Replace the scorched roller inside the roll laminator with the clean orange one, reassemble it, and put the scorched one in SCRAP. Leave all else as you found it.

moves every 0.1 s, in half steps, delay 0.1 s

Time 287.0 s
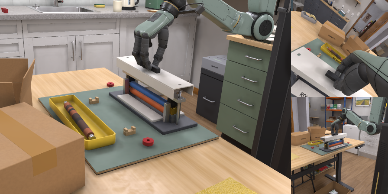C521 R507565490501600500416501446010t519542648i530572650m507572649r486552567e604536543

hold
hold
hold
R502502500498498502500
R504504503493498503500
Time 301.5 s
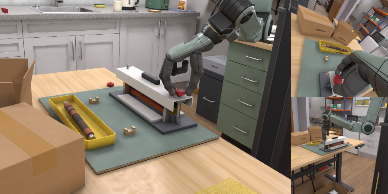C521 R528572458500600501400500498028t518531649i531579650m507578649r486550571e600535535

R500502502498432500500m501506500r500499506
R500502500498436500500t501499500r500499506
R500500500498440500500r500499504
R500500500498442500500m500500501
R502500500500442500500
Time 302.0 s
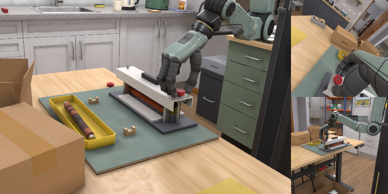C521 R528572458500600500419500441037t519528649i531584650m508584649r487548579e604536542

R500500502500442500500r500500501
R500500502498442500500
R500502500498442500500
R500500500500440500500
R498500500500436500500
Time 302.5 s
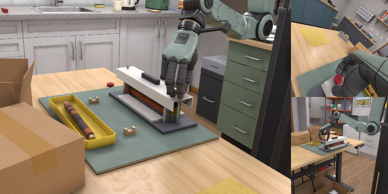C521 R528572458500600500464500407037t519528649i531584650m508584650r486548580e600535540

R498500500500432498500
R500500500500426498500
R500500500500422500500t500502500i500499500m500498500
R500500502502420500500t500505500i500496500m500494500
R500500502502420498500
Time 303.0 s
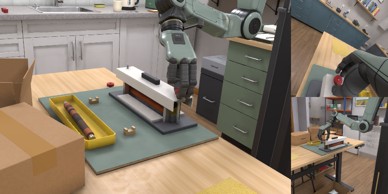C521 R528572458499600499541500409031t519531649i531581650m508581650r486548580e584532531

R500500500502420498500t500505500i500496500m500494500
R500500500502424498500t500504500i500496500
R500498500502452498500t500503499i500499500m500498499
R500498498502482498500t500509498i499497499m500496498r500501497
Rt501516495i499494498m499493497r500500496
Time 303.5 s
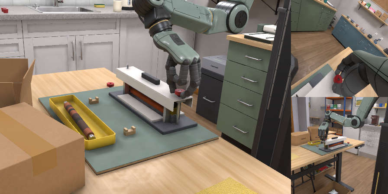C521 R528572458500600500577500436024t520534649i531577650m508576649r486548579e572527521

Rt501518495i499493498m499493497
R500500500500504500500t501519495i499493499m500492497r500500497
R502500498500532500500m500492497r500500497
R502500498502564500500i499494498r500500497
R502500500500578500500t501517495r500501497
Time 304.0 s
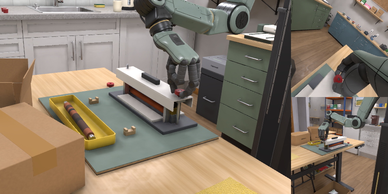C521 R528572458500600500553500416021t520535648i530575649m508575649r487549573e577529526

R500500498500582500500t501515496i500496499m500494498r500501497
R500500498500582500500t501514496i500497499r500501497
R500500498500582502500r500501497
R500500498500578502500t501513497r500501497
R500500498500572502500r500501498
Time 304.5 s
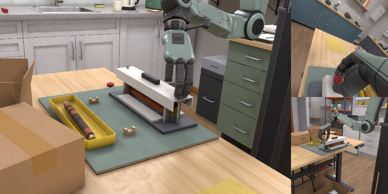C521 R528572458501600500487500401021t520535648i531575649m508576649r486550569e595535537

R500500500500568502500
R500500500500564502500
R500500500500560502500t501512497m499494498r500501500
R500500500500558502500
R500500500500558500500
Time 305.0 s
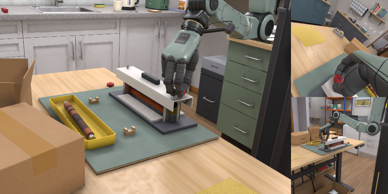C521 R528572458500600500433500426021t520535649i531575649m508576650r486552568e604536543

R498500500500558500500
R498500500500558500500
R500500500500558500500
R498500500502562500500
R498500500502566500500
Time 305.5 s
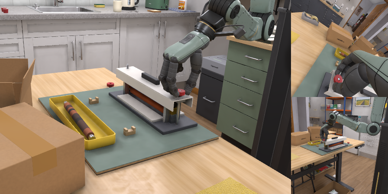C521 R528572458500600500403500474021t520535649i531575649m508576650r486552568e603536540

R498500500500570500500
R498500500500574500500
R498500502500578498500
R500500502502580498500
R500500500502574498500t500508498i499498500m500496499
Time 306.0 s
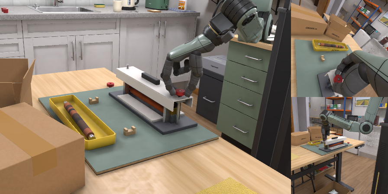C521 R528572458499600499410500544021t520535649i531575649m508575650r486552568e596533524

R498500502502544498500t500502500i500499500m500499500
R500500502500506498500t500499500i500501500m500501500
R500500502500462498500
R500500502500432498500t501500500m500501500
R500500502500422500500t500499500i500501500m500501500
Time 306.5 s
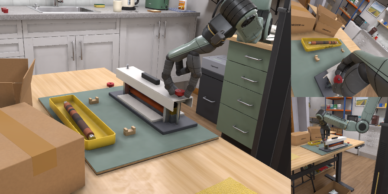C521 R528572458501600500407500537025t520533649i531577649m508577650r486552568e596533525

R502500500500420502500t500497500i500504500m500504500
R502500500498422502500t500495499i500507500m500507500r500498504
R500500500498426500500t499496500r500497507
R500500500498432500500i500503501r500497508
R500498500498438500500r500499507
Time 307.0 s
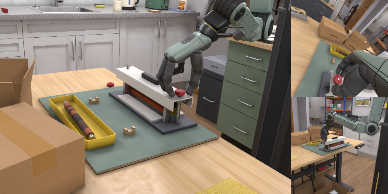C521 R528572458500600501405501468037t520528649i531584649m508584650r486549574e603536540

R500500500498440502500r500500505
R500500500498440502500
R500500500498442500500
R500498500498444500500
R500500500500442500500
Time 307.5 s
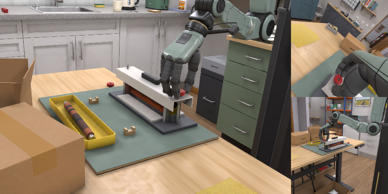C521 R528572458500600500442500418037t519528649i531584650m508584650r486549579e604536542

R500500500500442500500
R498500500500438500500
R498500500500434500500
R498500500500430498500
R500500500500424498500
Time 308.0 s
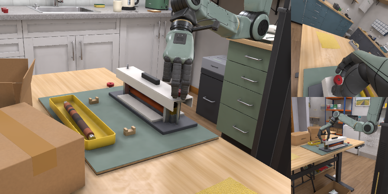C521 R528572458500600500495500400037t519528649i531584650m508584650r486549579e594535536

R500500502500420500500t500504500i500496500m500497500
R500500502502420500500t500506500i500494500m500495500
R500500500502420498500t500506500i500494500m500495500
R500500498502420498500t500505500i500496500m500495500
R498498500502432498500t500504499i500497499m500498499
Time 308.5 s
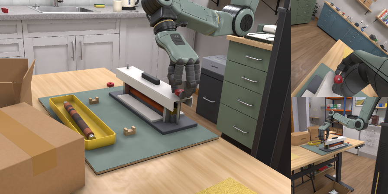C521 R528573458499600499566500425025t520534649i531577650m508578650r486549579e575529524

R498498500502464498500t501510497i499495498m500496498r500500498
Rt501513496i499495498m500496498r500500496
Rt500515495i499493498m500495498
Rt500517495i499492498m500494498r500500497
R502500498500514500500t500517495m500493498r500500497
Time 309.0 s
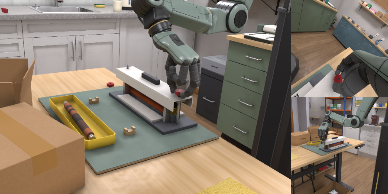C521 R528573458500600500576500435020t520536648i531575649m508576649r486549575e571527521

R502500498500544500500i499492498r500500497
R502498498500570500500r500501497
R502498498500580500500r500501497
R500500498500582502500
R500500498500582502500t502515496i499495499m500494498r500501497
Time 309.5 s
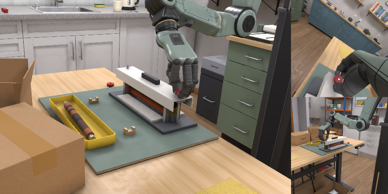C521 R528573458500600500527500404020t519536648i531574649m508576649r486550570e586533531

R500498498500580500500t503514497m500495498
R500500500500576500500t503513497i499496499r500501498
R500500500500572502500t503512497m500496498r500501499
R500500500500568502500t502510498i499497499m500497499r500501499
R500500500500564502500t501508498i499498499
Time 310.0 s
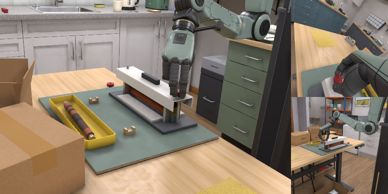C521 R528573458501600500452500412021t520536649i531575650m508577649r486551568e601535540

R500498500500560502500t501507498m500498499
R500500500500558502500
R500500500500558502500t502508498m500497499
R500498500500558500500t502513497i499495499m499495499
R498498500500558500500t502516496i499493498m499493498
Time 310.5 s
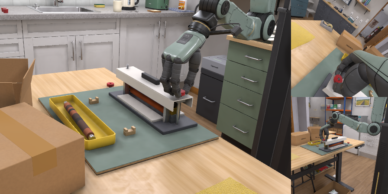C521 R528572458500600499413500451021t520536648i530576650m508577649r486552567e605536543

R498500500502558500500i499492498
R498500500502562500500
R498500500500568500500t502513497
R498500500500572500500t502511497i499495498m500495498
R498500500500576498500t501510498i499496499m500496499
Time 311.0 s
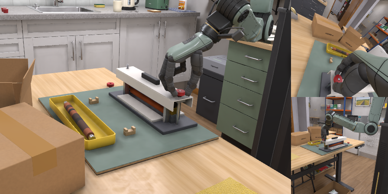C521 R528573458499600499400499506020t520536649i531574650m507576649r486552567e600535534

R500500502500580498500t501508498i500497499m500497499
R500500502502580498500
R500500500502562498500t501504499i500498499m500498499
R500500502502530498500t500501500i499500500m500499500
R500500502500488498500t500499500i499501500m500501500
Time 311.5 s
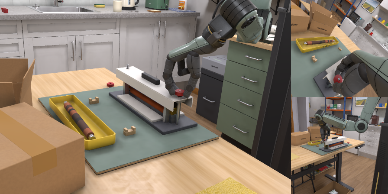C521 R528572458499600500419500559023t519534649i531575650m508577650r486552567e593532519

R500500502500448498500
R500500502500426500500t500499500i500501500m500501500
R502500502500420500500i500501500m500502500
R502500502500422500500t500496500i500505500m500505500r500500501
R500500500500424500500t500495500i500508500m500506500r500498505
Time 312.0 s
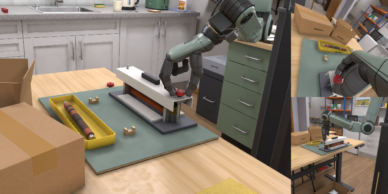C521 R528572458500600501400500502028t520532649i530578650m508580649r486552568e600535534

R500500500498428500500r500497508
R500500500498434502500i500503500r500497508
R500500500498440502500r500499506
R500500500498442500500r500500504
R500500500498442500500r500500503
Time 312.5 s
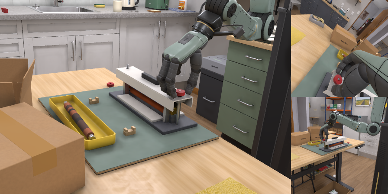C521 R528573458500600501421500438037t520528649i530584650m508584649r486548578e604536542

R500500500498442500500
R500500500498442500500
R500500500500442500500m501500500
R500500500500440500500
R500500500500436500500
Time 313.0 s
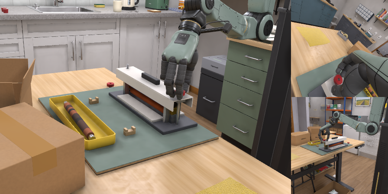C521 R528573458500600500462500408037t520528649i530584650m508584649r486548580e601535540

R500500502500432500500
R498500502500428498500
R498500500500424498500t500502499
R498500500500420498500t500505499i500497500m500496500
R500500500502420498500t500505500i500496500
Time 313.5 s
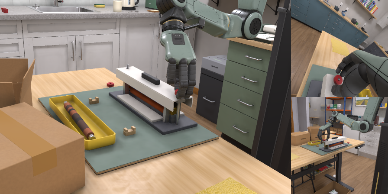C521 R528573458500600499538500408032t520531648i530583650m509582650r486548580e585533531

R500500500502420500500i500496500m500496500
R500500500500420500500t500503500i500496500m500496500
R500498500500444498500t500504500i500496500m500496500
R500498500502478498500t500501500i501500500m499500500
Rt500506498i500499499m499499499r500500499
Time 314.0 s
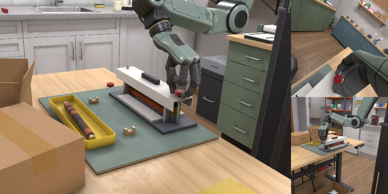C521 R528573458500600499577499436024t520534649i531578650m508578650r486548580e572527522

Rt500513496i499496498m499496498r500500496
Rt501518494i499493498m500493497
R500500498500524500500r500500496
R502500498500558500500m500493497r500500497
R502498498500578500500t501516496i499495499m500493498r500500497
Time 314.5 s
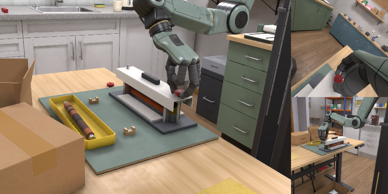C521 R528573458500600500562500422020t520537648i531576649m508577648r487548574e576529525

R502498498500582500500r500501497
R502498498500582502500r500501497
R500500498500582502500r500501497
R500500498500578502500
R500500498500574502500t502516495r500501497
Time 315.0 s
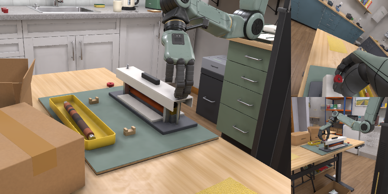C521 R528573458500600501491501400020t519537648i530575649m508577649r486549570e594535536

R500500498500570502500
R500498498498564502500
R498498498498560502500t503516495r500502499
R498498500500560502500
R498498500500560500500
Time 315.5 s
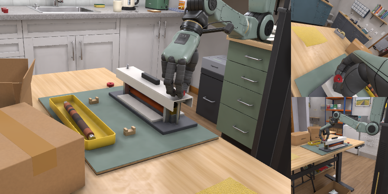C521 R528573458500600500435500424020t520537648i530576649m508577649r486552567e604536543

R498498498500558500500
R498498498500558502500
R498498500502560502500
R498498500502562500500
R498500500500564500500
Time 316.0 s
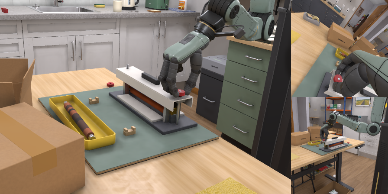C521 R528573458500600500404500472020t521537648i530576649m508577649r486552567e603536540

R498500500500568500500
R498498500502574500500
R498498500502578498500
R498500500502580498500
R498498502502578500500t500513497m500494498
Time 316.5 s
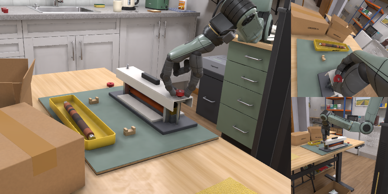C521 R528573458500600499409500541020t521537648i530576649m508576649r486552567e596533525

R498498502502550500500t500505499i500498500m500498500
R498500502500514498500t501500500i500501500m500501500
R500500502500472498500t501500500
R500500502500436498500t501500500i500502500m500501500
R500500502500422500500t500500499m500501500
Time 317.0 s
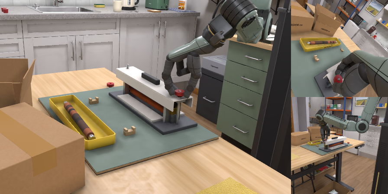C521 R528573458500600500408500540024t521534649i531577649m508578649r486552567e596533525

R502500502500420500500t499498499i500503500m500503500
R501500504500424500500t498495499i500505500m500505500r500499503
R500500502500426500500t498494500i500505500r500498506
R500500500498430500500t499496501i500504501m500503501r500499506
R500500500498436502500r500499507
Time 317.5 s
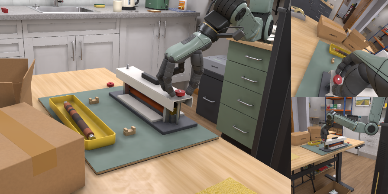C521 R528573458501600501405501470035t520528648i531583649m508583650r486550572e603536540

R500500500498440502500m500501500r500499506
R500500500498442500500r500498505
R500500502498442500500
R500500502500442500500
R500500500500442500500r500500501
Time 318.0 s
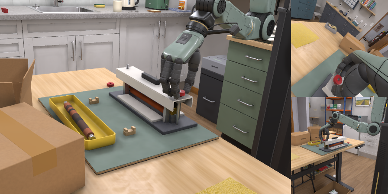C521 R528573458500600500436500423037t520528649i531584650m508584650r487548579e604536542

R500500500500442500500
R500500500500440500500
R498500500500436498500
R498500500500430498500
R500500500500426498500
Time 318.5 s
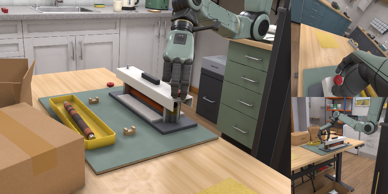C521 R528573458500600500500500400037t520528649i531584650m508584650r486548580e594535536

R500500500500422500500t500503500i500498500m500498500
R500500500500420500500t500506500i500495500m500495500
R500500502502420498500i500495500
R500500500502420498500t500505500i500495500m500495500
R498500498502428498500t500501500i500499500m500501500
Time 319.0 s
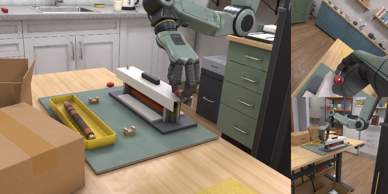C521 R528573458499600499563500423026t520533649i531578650m508579650r486548580e576529525

R500500500502456498500t500506498i500498499m500499499r500500499
Rt500512496i499496498m500496498r500500496
Rt501518494i499492497m500492497
R502498500r500500496
R502498498500508500500r500500497
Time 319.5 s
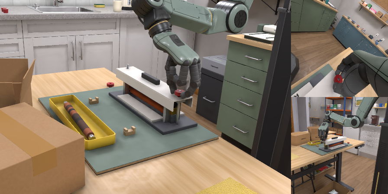C521 R528573458500600500577500436020t519537648i530576649m508577648r487549576e572527521

R502498498500538500500t502516496i499494499r500500497
R502498498502568500500r500501497
R502498498500580500500r500501497
R502498498500582500500
R502500498500582500500r500501497
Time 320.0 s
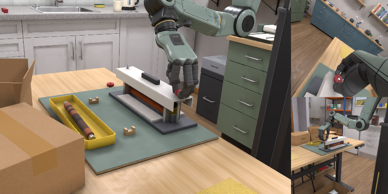C521 R528573458501600500523500403020t519537648i531576649m508576648r486550571e585532531

R500500498500582502500
R500498498500578502500
R500498498500572502500t503516495r500501498
R500498498500568502500
R500498498500564502500
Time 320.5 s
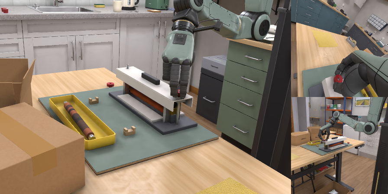C521 R528573458501600500460501408020t519537648i531576649m508577648r486551567e601535540

R500498498500562502500
R500498500500560502500
R498498500500558502500
R498498498500558502500
R498498500500558500500
